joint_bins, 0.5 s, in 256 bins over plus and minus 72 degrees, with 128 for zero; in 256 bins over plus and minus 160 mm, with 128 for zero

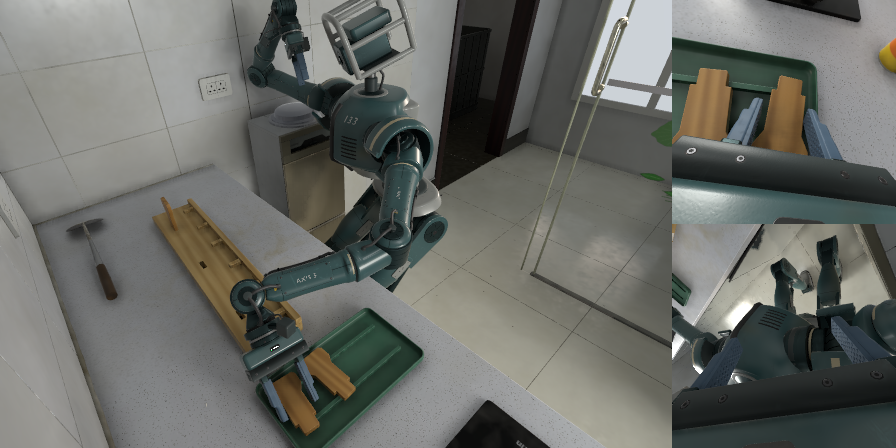R joints 107 48 -31 120 151 -111 116, 178 -177 737, -7 40 -91, -17 -91 -38, 110. L joints 68 57 -67 61 31 -99 -78, 491 641 408, -16 73 -67, 97 22 1, 52. Torso joints 248. Base. Camera 548 1011 1057, -29 -76 -58, -92 38 -3

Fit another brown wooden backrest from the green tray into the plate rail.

128 128 128 128 128 128 128 255 128 127 128 126 127 129 128 106 128 128 128 128
